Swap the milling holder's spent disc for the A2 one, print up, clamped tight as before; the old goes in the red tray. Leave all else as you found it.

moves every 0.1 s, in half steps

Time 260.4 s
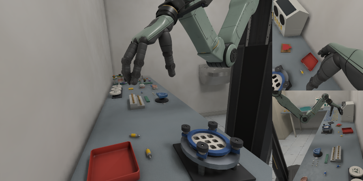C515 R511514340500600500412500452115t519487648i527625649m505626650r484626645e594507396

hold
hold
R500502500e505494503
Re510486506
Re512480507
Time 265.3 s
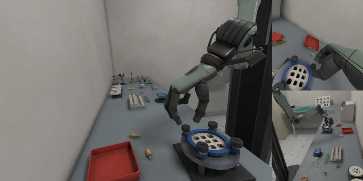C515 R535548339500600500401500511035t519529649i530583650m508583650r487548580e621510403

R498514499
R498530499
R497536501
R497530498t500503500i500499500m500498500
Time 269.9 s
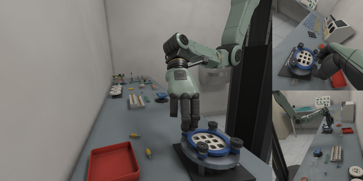C515 R534550337500600500475500403033t520530649i530582650m508582650r487549579e609508409

R505484466500560500500
R505494466499560502500
R504500468500558500500
R502500471500558500500
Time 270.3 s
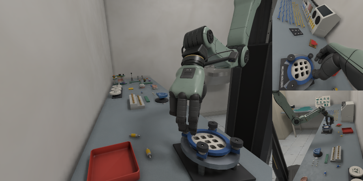C515 R535549330501600500434501425033t520530649i531582650m508582650r487549579e616510408

R502500471499558502500
R502500471499556502500
R503500470502556501500
R503500470502558501500
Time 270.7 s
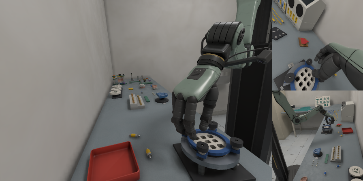C515 R535549323500600500408500460033t520530649i531582650m508582650r487549579e618509402

R504506468500558500500
R504514468500558500500
R503520470500556500500
R502528480500534500500
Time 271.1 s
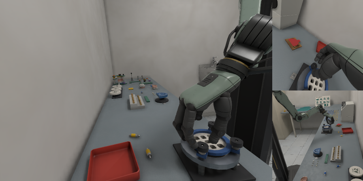C515 R536552317500600500400500501033t520530649i531582650m508582650r487549579e616505391

R501532494t500502500i500498500m500498500
R502520501t500505500i500495500m500495500
R502506501500500500500t500505500i500495500
Rt500505500i500495500m500495500
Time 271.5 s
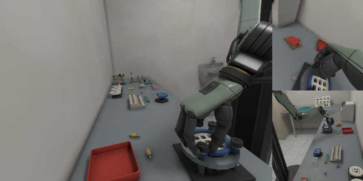C515 R536556316500600500400500503024t520535649i531578650m508578650r487549579e616504390

R500500500t500505500i500495500m500495500
Rt500505500i500495500m500498500
Rt500501500i500499500
Rt501511496i499495498m499495497r500500499
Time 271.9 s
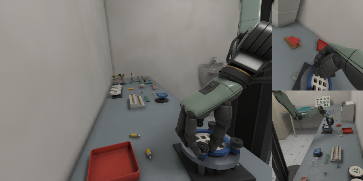C515 R536556316500600500400500503020t520536649i531575651m508576650r487549579e616504390

Rt502521492i498490496m499490495r500500496
Rt501520493m499490496
R500500500500496500500i499490497r500500496
R499498502500472500500r500500497
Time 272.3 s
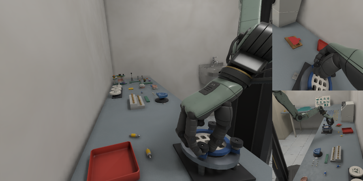C515 R536556316500600500400500498017t520538648i531574650m507575649r487549575e616505390

R499498502500448500500r500500497
R499498502500440500500t500522493i498488496m500490496r500501497
R500500500498440499500t499525491i498486495m500490496r500501497
R500500500497440501500t497527490i497484495m500490496r500501497
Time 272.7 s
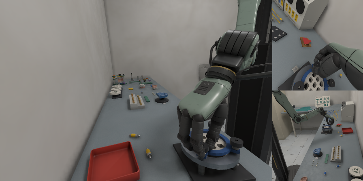C515 R536556317500600501411501455015t524540648i531575650m507572648r487550571e617508398

R500498500497440501500r500501497
R499498497498440499500i497484495
R499498497500440500500t495525491m501493497r500501498
R500498496500440500500
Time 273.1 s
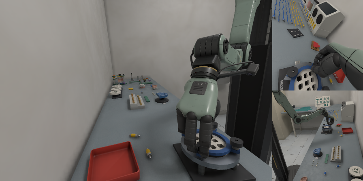C515 R535556317500600500439500421012t527541648i531576650m507569648r487551568e614508401

R502498497500440500500t491524491i497482494m501496498r500501499
R502498497500440500500t490524490
R502498497501438498500
R501500498501436498500t495523491i498484495m500492497
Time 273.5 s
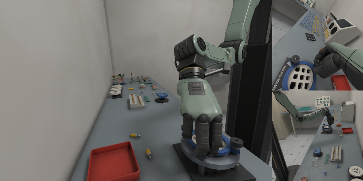C515 R536556317499600500481500402015t518540648i531574650m507573649r487552567e606505400

R498498499498452499500t501512497i499494498m500495498
R498498499499478497500t505501500i500502500m500499499
Rt504500500i499503500
Ri499502500m500500499
